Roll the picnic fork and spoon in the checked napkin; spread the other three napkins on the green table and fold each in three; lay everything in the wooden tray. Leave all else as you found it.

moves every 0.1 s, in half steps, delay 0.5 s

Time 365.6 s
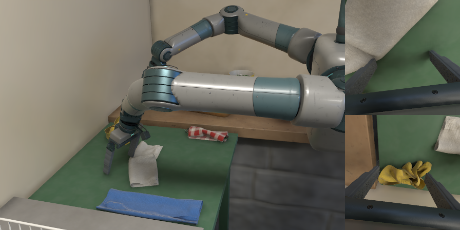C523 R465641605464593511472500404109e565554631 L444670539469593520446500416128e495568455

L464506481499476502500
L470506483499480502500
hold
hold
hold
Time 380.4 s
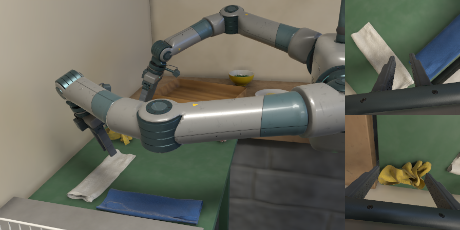C523 R465640605464593511472500404109e565554631 L447636505529592527565502424034e494581431

L538492529528476483500e513540450
L538492529528476483500
L538492529528476483500
L540490527529476482500
L538490529529476482500
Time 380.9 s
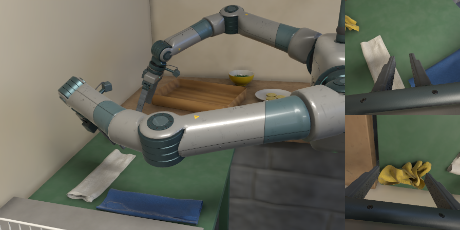C523 R465640605464593511472500404109e565554631 L454634511533583545578503437034e495587424

L537490528528476483500
L537490528528476483500
L535490527528476483500
L535490524528476483500
L524492518520482487500
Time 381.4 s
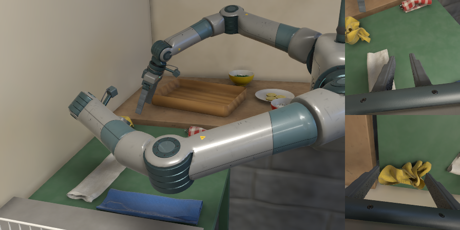C523 R465640605464593511472500404109e565554631 L462633517532568566588504453034e498595412

L514494508
L506496502504498498500
hold
hold
hold
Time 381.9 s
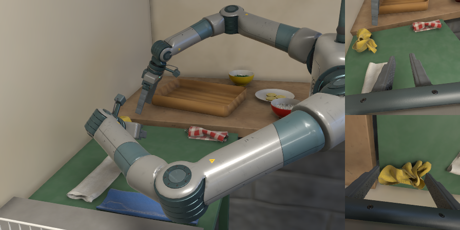C523 R465640605464593511472500404109e565554631 L469631523526549583596500471034e505607400

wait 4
R518492496496510492460 L496506512500498500508
R534486491491520486460 L492512524497496500500
R545480487487528480460 L489518532497494500500
R549480485487530478465 L486518535496494502500
R551478486485530476500 L486518535496494502500
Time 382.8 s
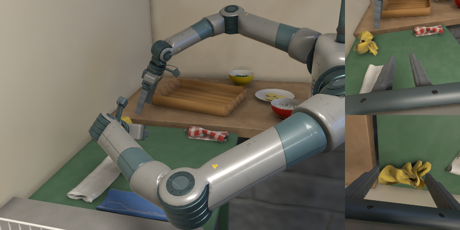C523 R465640605464593511472500404109e565554631 L470631524525547585596500471034e505608400

R550478483485528476500 L488516536496494502500
R549478485485528476500 L487518533496494502500
R549478485485528476500 L487518533496492502500
R549478485485530476500 L488518536496492502500
R550478483485530476500 L486518535
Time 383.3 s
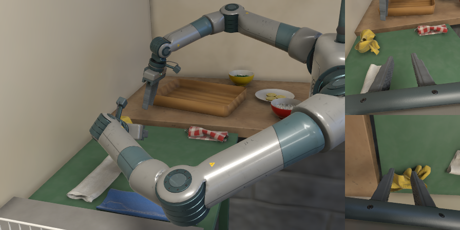C523 R472638603476597509457498410034e564552630 L467634529523549584597500474042e504609405

R550478483485530476500 L486518535496494502500
R549480482484528478500 L487516533496494502500
R544482481480528480500e502502501 L487514530496494502500
R544484478476526482500 L488514529497494500500
R542486477472526484500 L488514526497494500500
